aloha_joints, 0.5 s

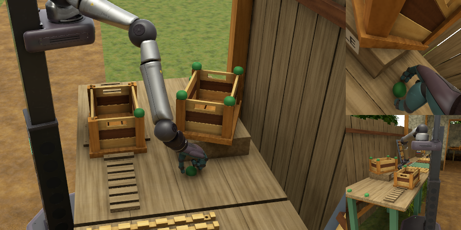R joints 51 108 -37 46 -70 -54 53, 369 -471 26, 0 0 -100, 100 0 0, 53, tips 15 13 124, 24 80 125, 6 81 125, -9 40 66, -21 39 60. Torso joints 996. Base. Camera -212 -1546 977, 36 78 -51, 91 -42 1
[0.898, 1.891, -0.646, 0.797, -1.229, -0.945, 0.927, 0.55, 0.015, 0.013, 0.124, 0.024, 0.080, 0.125, 0.006, 0.081, 0.125, -0.009, 0.040, 0.066, -0.021, 0.039, 0.060, 0.996, 0.000, 0.000, 0.000]

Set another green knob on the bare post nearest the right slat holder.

[0.934, 1.900, -0.578, 0.761, -1.296, -0.903, 0.921, 0.40, 0.015, 0.021, 0.124, 0.024, 0.071, 0.125, 0.006, 0.073, 0.125, -0.009, 0.040, 0.066, -0.021, 0.039, 0.060, 0.997, 0.000, 0.000, 0.000]
